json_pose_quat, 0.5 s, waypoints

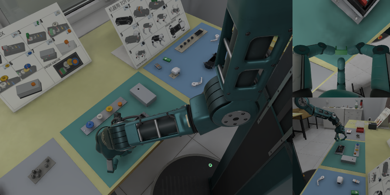R 348 -31 28, 1 2 -100, -80 60 0, 26, tips 0 -23 136, 20 12 136, -15 9 134. Base. Camera 197 265 745, 6 -61 -79, -100 -1 -7
{"arm": {"position": [0.348, -0.031, 0.028], "rotation": [0.010, -0.448, 0.894, 0.005], "gripper": 0.026, "thumb": [0.000, -0.023, 0.136], "index": [0.020, 0.012, 0.136], "middle": [-0.015, 0.009, 0.134]}, "base": [0.000, 0.000, 0.000]}

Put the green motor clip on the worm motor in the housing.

{"arm": {"position": [0.309, -0.119, 0.042], "rotation": [0.062, -0.162, 0.984, 0.045], "gripper": 0.011, "thumb": [0.000, -0.020, 0.135], "index": [0.015, 0.009, 0.133], "middle": [-0.015, 0.008, 0.134]}}
